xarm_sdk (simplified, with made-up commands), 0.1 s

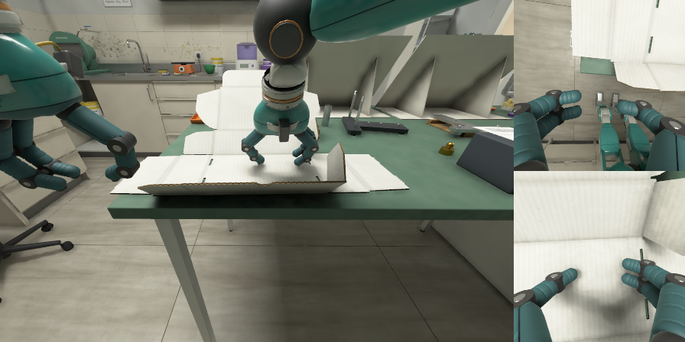R 549 -46 18, 41 -6 -91, 1 -100 7, 60, tips 0 -39 138, 12 38 139, -12 39 139. L 387 202 72, 12 -7 -99, 2 -100 7, 45, tips 0 31 129, 12 -31 130, -12 -30 130. Base. Head 0 32. Camera 198 0 202, 85 0 -52, 0 -100 0
right.set_servo_cartesian([548.6, -45.9, 17.5, 175.6, -24.3, 2.4])
right.set_gripper_position(406)
right.move_thumb(0.0, -38.8, 137.6)
right.move_index(11.5, 38.5, 138.8)
right.move_middle(-11.5, 38.6, 138.6)
left.set_servo_cartesian([387.2, 202.3, 71.6, 175.7, -6.7, 1.9])
left.set_gripper_position(302)
left.move_thumb(0.0, 31.4, 129.5)
left.move_index(11.5, -30.5, 130.4)
left.move_middle(-11.5, -30.5, 130.3)
base.move(0.0, 0.0, 0.0)
head.move(0.1, 31.5)

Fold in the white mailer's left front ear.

right.set_servo_cartesian([548.6, -45.9, 10.5, 175.6, -24.2, 2.4])
right.set_gripper_position(407)
right.move_thumb(0.0, -38.5, 137.9)
right.move_index(11.5, 38.4, 138.9)
right.move_middle(-11.5, 38.5, 138.7)
left.set_servo_cartesian([387.1, 202.3, 71.3, 175.7, -6.7, 1.9])
left.move_thumb(0.0, 31.2, 129.4)
left.move_index(11.5, -30.6, 130.3)
left.move_middle(-11.5, -30.7, 130.1)
